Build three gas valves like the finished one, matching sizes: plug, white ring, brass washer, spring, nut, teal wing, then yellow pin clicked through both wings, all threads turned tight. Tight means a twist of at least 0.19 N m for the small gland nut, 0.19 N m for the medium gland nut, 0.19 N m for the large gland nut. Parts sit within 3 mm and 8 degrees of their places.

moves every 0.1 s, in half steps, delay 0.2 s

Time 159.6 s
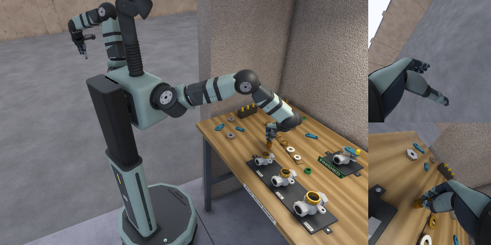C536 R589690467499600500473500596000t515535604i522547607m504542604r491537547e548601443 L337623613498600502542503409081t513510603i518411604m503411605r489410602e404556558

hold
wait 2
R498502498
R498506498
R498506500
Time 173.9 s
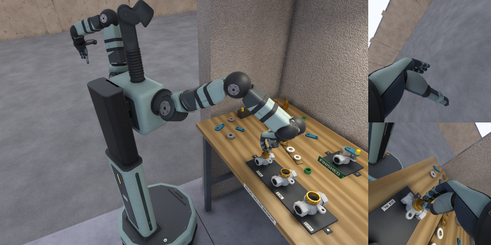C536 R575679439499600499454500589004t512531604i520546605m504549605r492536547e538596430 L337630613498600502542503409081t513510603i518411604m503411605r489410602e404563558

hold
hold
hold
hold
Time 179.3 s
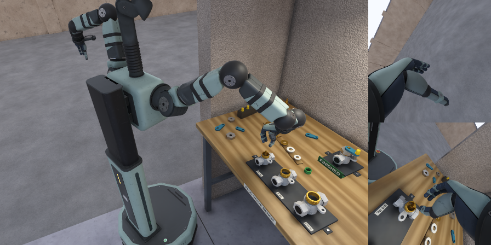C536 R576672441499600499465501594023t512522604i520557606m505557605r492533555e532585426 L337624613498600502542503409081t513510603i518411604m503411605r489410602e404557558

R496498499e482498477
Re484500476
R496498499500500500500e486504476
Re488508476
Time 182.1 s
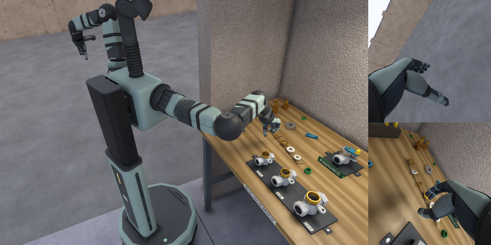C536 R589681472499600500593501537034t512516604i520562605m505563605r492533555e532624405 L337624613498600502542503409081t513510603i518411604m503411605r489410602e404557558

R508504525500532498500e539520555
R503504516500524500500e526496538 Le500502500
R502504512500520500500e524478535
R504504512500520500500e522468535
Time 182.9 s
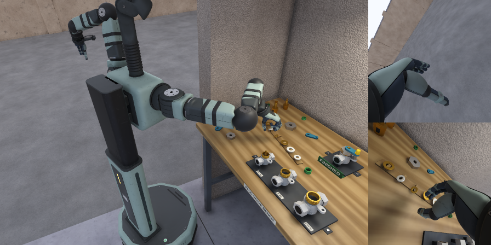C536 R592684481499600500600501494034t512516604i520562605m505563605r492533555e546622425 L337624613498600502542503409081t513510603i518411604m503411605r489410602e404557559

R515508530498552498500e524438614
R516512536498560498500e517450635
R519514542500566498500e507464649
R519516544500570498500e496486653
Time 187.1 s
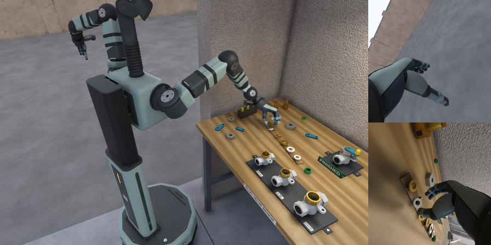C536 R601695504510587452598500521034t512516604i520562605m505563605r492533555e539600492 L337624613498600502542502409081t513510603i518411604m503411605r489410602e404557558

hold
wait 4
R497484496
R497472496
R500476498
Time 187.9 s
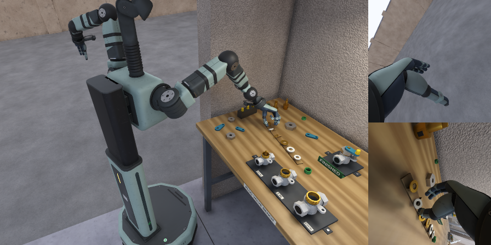C536 R601694504510587452598500521034t512516604i520562605m505563605r492533555e539599492 L337624613498600502542502409081t513510603i518411604m503411605r489410602e404557558

R499490496500500502500
hold
R500500498
hold
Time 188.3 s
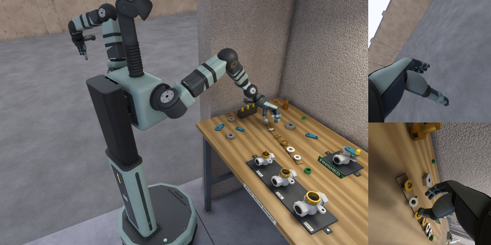C536 R601691504510587452598500521034t512516604i520562605m505563605r492533555e538597491 L337624613498600502542502409081t513510603i518411604m503411605r489410602e404557558

hold
B500497503
B499487511
B499474523
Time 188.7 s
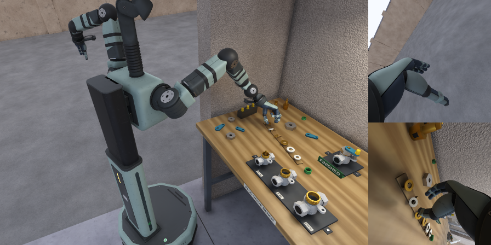C536 R601691505510587452598500521034t512516604i520562605m505563605r492533555e539597491 L337624613498600502542502409081t513510603i518411604m503411605r489410602e404557558

B498460535
B498450544
B498442550
B499439554
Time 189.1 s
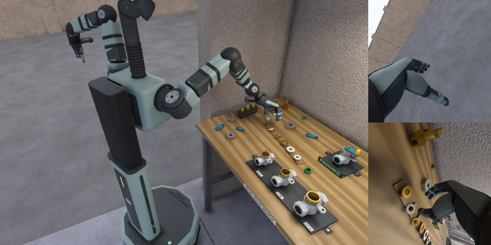C536 R607691508514587453596500529034t512516604i520562605m505563605r492533555e548597489 L335625596498600501549502413081t513510603i518411604m503411605r489410602e408557543

B499438555
B499441552
B499448546
B499458538
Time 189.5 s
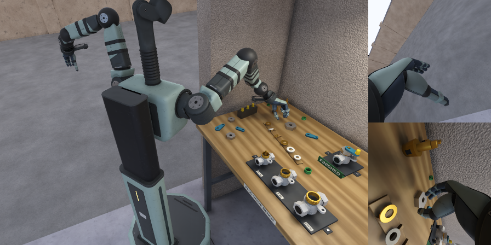C536 R619692517521587456590501543034t512516604i520562605m505563605r492533555e563597489 L337624560498600501562503421081t513510603i518411604m503411605r489410602e416557520

B499469528
B499482516
hold
hold
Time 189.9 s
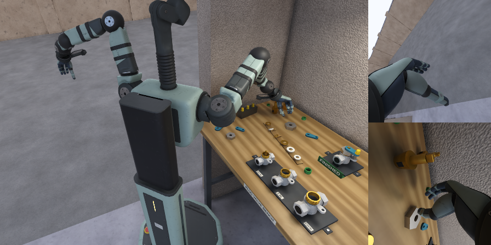C536 R627692523525587458585501553034t512516604i520562605m505563605r492533555e572597490 L342624536497600501570503428081t513510603i518411604m503411605r489410602e422557508

hold
hold
hold
hold
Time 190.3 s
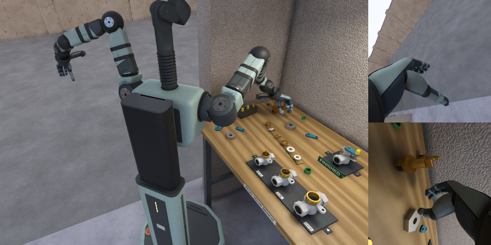C536 R625691524526587458585500553034t512516604i520562605m505563605r492533555e571597490 L340625538498600501570502428081t513510603i518411604m503411605r489410602e422557508

hold
hold
hold
R495490495497490507500
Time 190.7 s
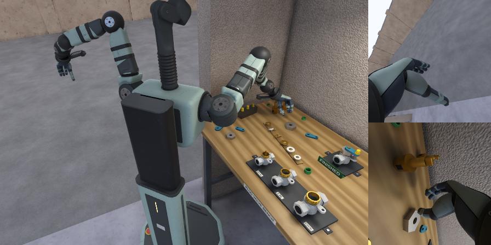C536 R626692524525587458585501553034t512516604i520562605m505563605r492533555e572597490 L341624537498600501570503428081t513510603i518411604m503411605r489410602e422557508

R491484491492476513500
R486486486489462522500
R481494483484450529500
R479498481483444531500
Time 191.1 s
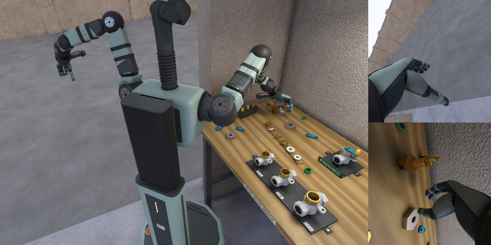C536 R624689523525587458575510565034t512516604i520562605m505563605r492533555e573592485 L341624537498600501570502428081t513510603i518411604m503411605r489410602e422557508

R479502483483442533500
R479502485483442533500
R479500483485442533500
R479500483485442533500
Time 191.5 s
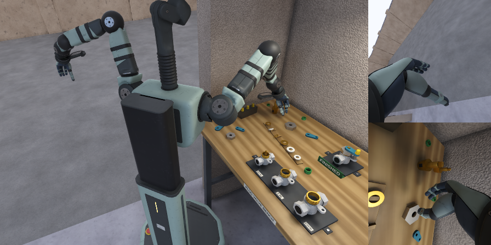C536 R620689520523587457543531585034t512516604i520562605m505563605r492533555e578587475 L341624537498600501570502428081t513510603i518411604m503411605r489410602e422557508

R479502483485444533500
R479502483485444533500
R477502485485442533500
R479502483485442533500
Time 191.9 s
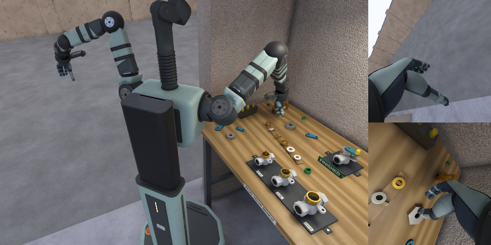C536 R616689516521587456496546589034t512516604i520562605m505563605r492533555e581587470 L341624537498600501570503428081t513510603i518411604m503411605r489410602e422557508

R479502483485444533500
R479502483485444535500
R477502485487444534500
R477502485487444534500
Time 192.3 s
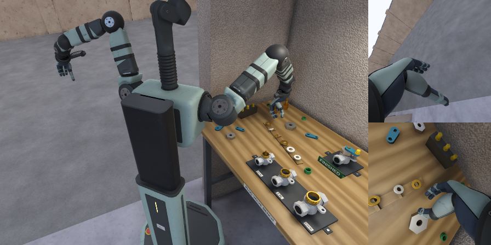C536 R611690513519587455449548572034t512516604i520562605m505563605r492533555e582592474 L341624537498600501570503428081t513510603i518411604m503411605r489410602e422557508

R477504483487442534500
R479504483487444534500
R479504483487444532500
R477504483487444534500
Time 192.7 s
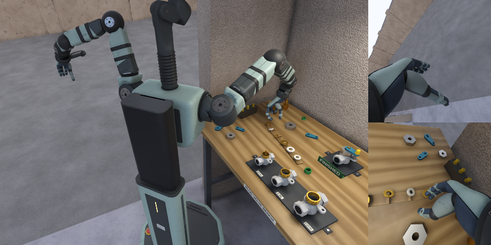C536 R607691510516587454415536538034t512516604i520562605m505563605r492533555e582600480 L341624537498600501570503428081t513510603i518411604m503411605r489410602e422557508

R477506483489444534500
R479508485489446532500
R482508487491450530500
R486512490493466521500
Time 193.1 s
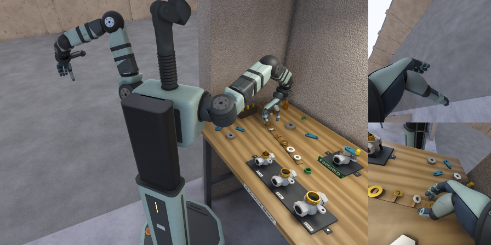C536 R602692507514587453401514496034t512516604i520562605m505563605r492533555e580608487 L341624537498600501570503428081t513510603i518411604m503411605r489410602e422557508

R493516491496482511500
R497510494499492504500
hold
hold
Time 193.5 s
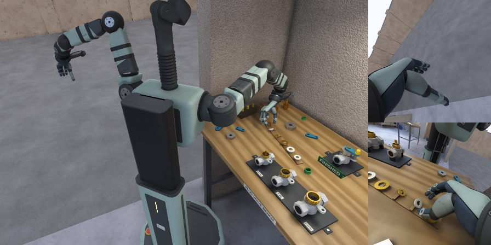C536 R600695505513587452404500473034t512516604i520562605m505563605r492533555e579613490 L341624537498600501570502428081t513510603i518411604m503411605r489410602e422557508

hold
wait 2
R498508490500498500500
R497514484
R499518484498498498500
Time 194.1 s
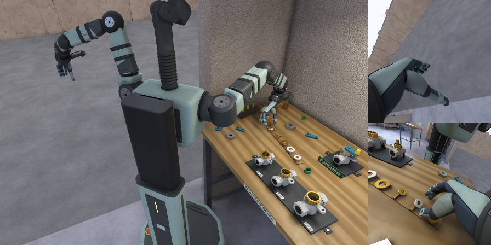C536 R600695505513587452404500473034t512516604i520562605m505563605r492533555e579613490 L341624537498600501570502428081t513510603i518411604m503411605r489410602e422557508

R502518488
R502518488
R502516488
R501510492
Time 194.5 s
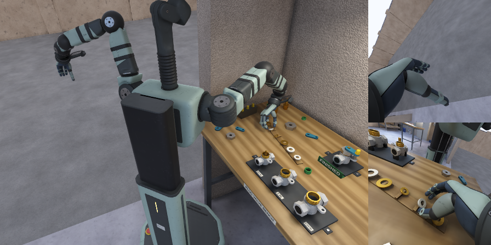C536 R600699502515586451404500472034t512516604i520562605m505563605r492533555e578615491 L341624537498600501570502428081t513510603i518411604m503411605r489410602e422557508

hold
Rt500502500i500498500m500499500
Rt500505500i500495500m500496500
Ri500495500
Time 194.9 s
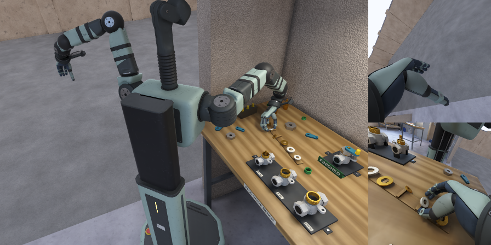C536 R600701501515586451404501472034t512516604i520562605m505562605r492533555e579615491 L341624537498600501570502428081t513510603i518411604m503411605r489410602e422557508

Ri500495500m500496500
Rt500505500i500495500m500496500
Rm500496500
Rt500505500m500496500
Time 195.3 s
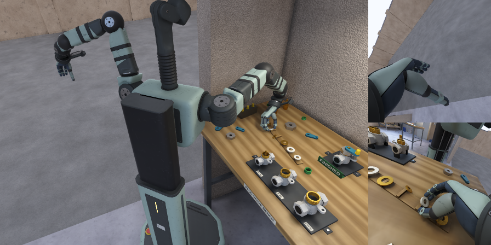C536 R600701501515586451404501472028t513517604i520557605m505558605r492533555e579615491 L341624537498600501570502428081t513510603i518411604m503411605r489410602e422557508

Rt500506500i500499500
Rt500504499i500497499m500499500
Rt501509498i500495499m500499499r500501498
R499502496500500502500t501511498i499494499m500498499r500500497
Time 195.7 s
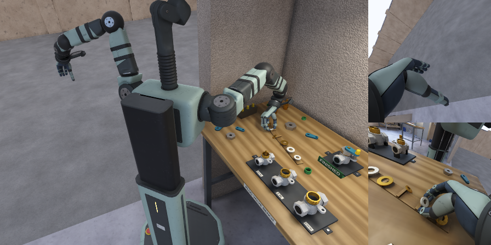C536 R600701501515586451404501472024t513518605i520555606m505554605r492533555e578615491 L341624537498600501570502428081t513510603i518411604m503411605r489410602e422557508

Rt501512498m500497499
Rr500500498
Ri500495498r500500498
Rr500500498
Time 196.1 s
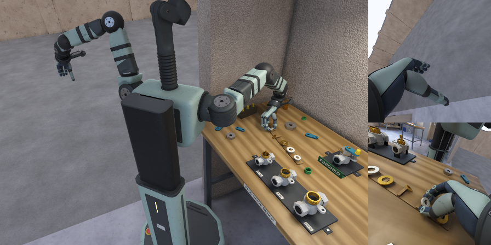C536 R600701501515586451404501472019t513521604i520552606m505553604r492534553e579615491 L341624537498600501570502428081t513510603i518411604m503411605r489410602e422557508

Rm500498500r500500498
Rt500510498i499496499r500500498
hold
Rr500501498
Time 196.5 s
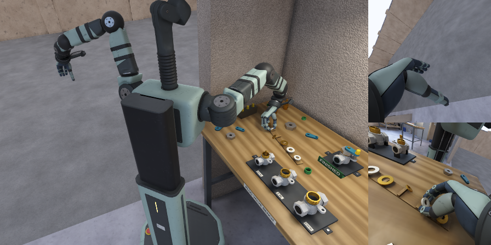C536 R600701501515586451404501472019t513520605i520551605m505552604r492534550e579615491 L341624537498600501570502428081t513510603i518411604m503411605r489410602e422557508

hold
hold
R497498496
R497492496m500498499r500501499
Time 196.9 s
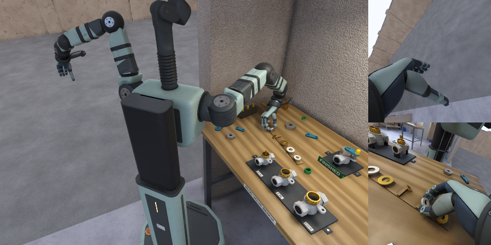C536 R600701501515586451404501472019t513521605i520552605m505552605r492535548e579615491 L341624537498600501570502428081t513510603i518411604m503411605r489410602e422557508

R499480496
R499470496
R498466498
R498468498
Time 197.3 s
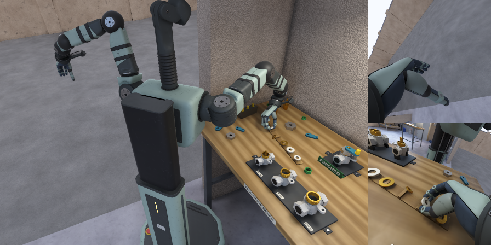C536 R600696501514586451404500472018t512522604i520552605m505553605r492536547e578612490 L341624537498600501570503428081t513510603i518411604m503411605r489410602e422557508

R500480498
hold
hold
hold
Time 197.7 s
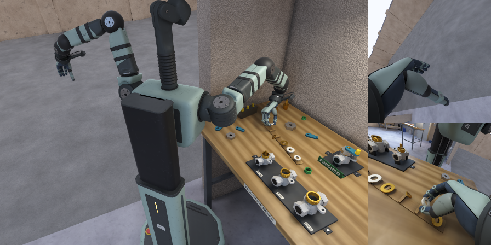C536 R600693501514586451404500472018t512522604i520552605m505553605r492536547e578609490 L341624537498600501570502428081t513510603i518411604m503411605r489410602e422557508

R490490473506504501500
R479480445515510504500
R468470416523514506500
R462466399528518508500e496400434
R456464390530522509500
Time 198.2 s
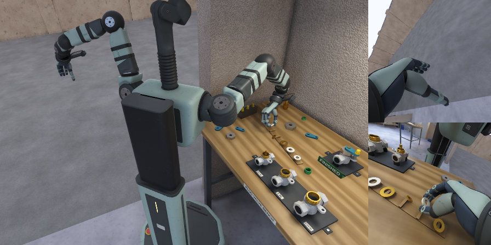C536 R596690492510591459403500478018t512522604i520552605m505553605r492536547e577597485 L341624537498600501570503428081t513510603i518411604m503411605r489410602e422557508

R454466388528522510500t502507498m500497498
R454468388528522512500
R454468390528522514500
R452470390527522514500
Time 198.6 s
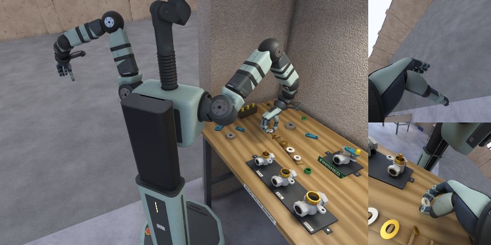C536 R587682469499598479400497494017t513522604i520552605m505552604r492536547e576579467 L341624537498600501570503428081t513510603i518411604m503411605r489410602e422557508

R454472392525522516500
R460480403523520515500e504488449
R467486418518516513500e510502476
R474496435512512510500e517514493
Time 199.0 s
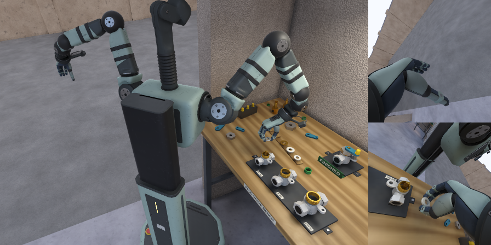C536 R578677448487599499401487508017t513522604i520552605m505552604r492536547e575572452 L341624537498600501570503428081t513510603i518411604m503411605r489410602e422557508

R482504452509510507500t499504500i500501500m500499501e521518493
R490514473505506503500t499496502i501505501m500504502r500498508e521518493
R496520488t499496502
R499514496
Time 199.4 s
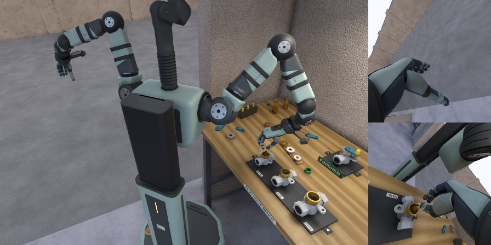C536 R574677438482598508403481514007t514529603i519549604m505550603r492536547e579575450 L341624537498600501570502428081t513510603i518411604m503411605r489410602e422557508

hold
R498500498500500500500r500500501
R498500498
hold
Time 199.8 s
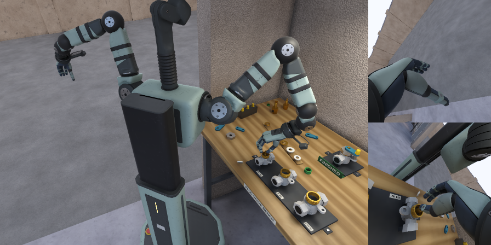C536 R574679437481598508403480514015t513525605i520553605m505554605r492534555e581577450 L341624537498600501570503428081t513510603i518411604m503411605r489410602e422557508

hold
hold
hold
hold
hold
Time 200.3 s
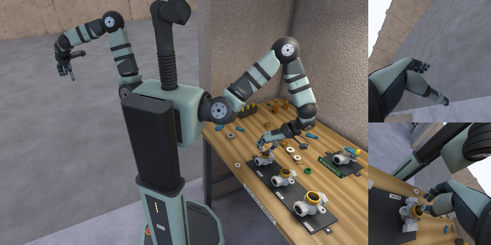C536 R574679437481598508403480514016t513525605i520553605m505554605r492534555e581577450 L341624537498600501570503428081t513510603i518411604m503411605r489410602e422557508

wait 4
R498488498
R498478498
R498482498
hold
hold
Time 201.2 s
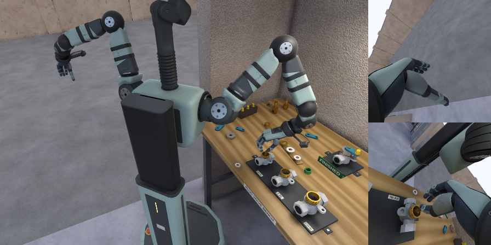C536 R574676437481598508403480514016t513525605i520553605m505554605r492534555e579575450 L341624537498600501570503428081t513510603i518411604m503411605r489410602e422557508

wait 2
Ri500501500
Rt500496501i500506502m500497498
Rt500486502i499517503m499487488
Rt500476501i496526501m499482472
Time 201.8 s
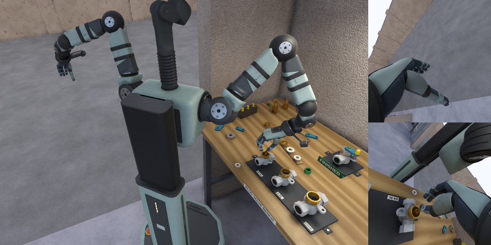C536 R574676437481598508403480514016t513525605i520553605m505554605r492534555e579575450 L341624537498600501570503428081t513510603i518411604m503411605r489410602e422557508

Rt500472499i495527498m500485466
Rt500479497i494519496m501495473
Rt500486497i496511497m501500486
Rt500492498m500500494
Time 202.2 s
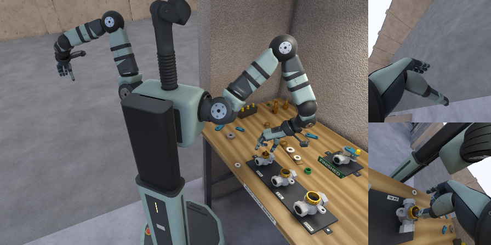C536 R574676437481598508403480514050t513497605i516584606m505535570r492534555e579575450 L341624537498600501570503428081t513510603i518411604m503411605r489410602e422557508

Rm500501496
Ri499502499
hold
R500498498
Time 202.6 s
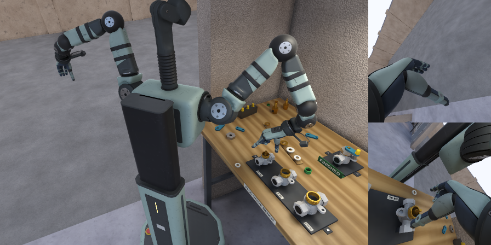C536 R574676437481598508403480514061t513489603i513588604m505536563r492534555e579575450 L341624537498600501570503428081t513510603i518411604m503411605r489410602e422557508

R500492498
R500486498e493494507
R498488498e495498509
hold
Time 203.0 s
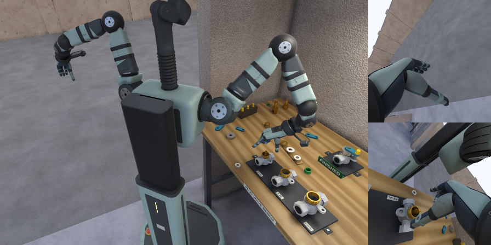C536 R574675437481598508403480514060t513489603i513586605m505537563r492534555e578574451 L341624537498600501570503428081t513510603i518411604m503411605r489410602e422557508

hold
hold
B499501499
B495507494
B488519486
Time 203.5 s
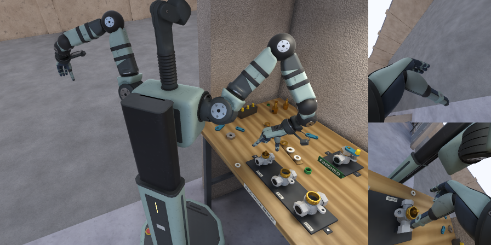C536 R574674437481598508403480514060t513489603i513586605m505537563r492534555e577574451 L341624537498600501570503428081t513510603i518411604m503411605r489410602e422557508

B480532476
B474542468
B470548463
B470549463
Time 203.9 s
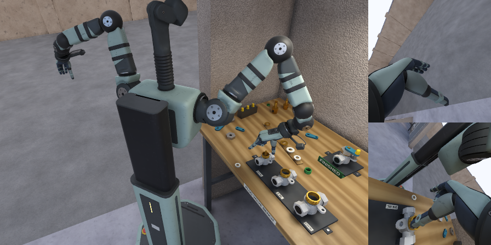C536 R559675430481598509404480520060t513489603i513586605m505537563r492534555e563574444 L334624544497600501565503424081t513510603i518411604m503411605r489410602e411557510

B473545466
B478536472
B485523481
B493510491
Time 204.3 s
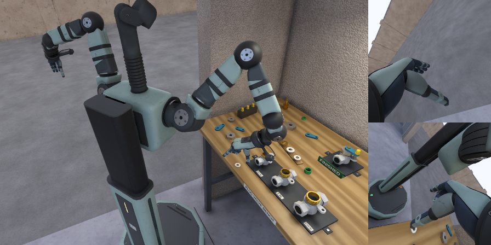C536 R533674420483598511407481530060t513489603i513586605m505537563r492534555e540574433 L320625557498600502557502418081t513510603i518411604m503411605r489410602e396557515

hold
hold
hold
hold
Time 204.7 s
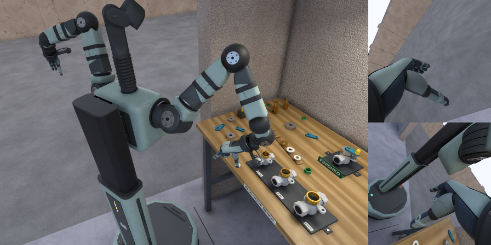C536 R530674418483598511407480531060t513489603i513586605m505537563r492534555e537574431 L320624558498600502556503417081t513510603i518411604m503411605r489410602e395557516

hold
hold
hold
hold
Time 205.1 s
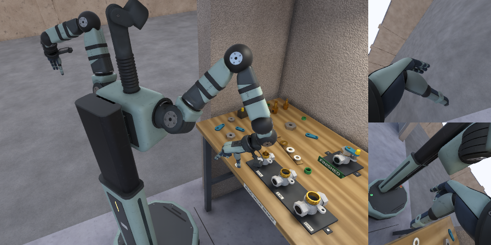C536 R530674419483598511407480531060t513489603i513586605m505537563r492534555e537574432 L320624559498600502556502417081t513510603i518411604m503411605r489410602e394557516

R510510511496514499500
R516522524492530499500t500502501i500498501
R526534534489546498500t500505502i500494500e514514461
R533540539487558494500t500508501i500491495e516518463
